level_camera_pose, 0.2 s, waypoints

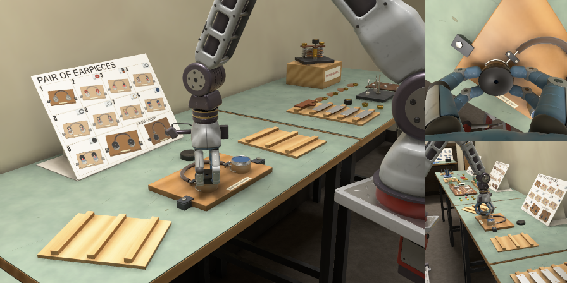R -24 475 1053, 0 100 0, -6 0 100, 45, tips 19 -31 132, 18 30 131, -18 29 131, -18 -30 131. Camera 1336, -1 34 94, 100 2 0
R494619513500600500494500600045t500500500i500500500m500500500r500500500

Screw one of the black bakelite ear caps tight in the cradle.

R494619513500600500540500591030t500507498i500489496m500489496r500511496
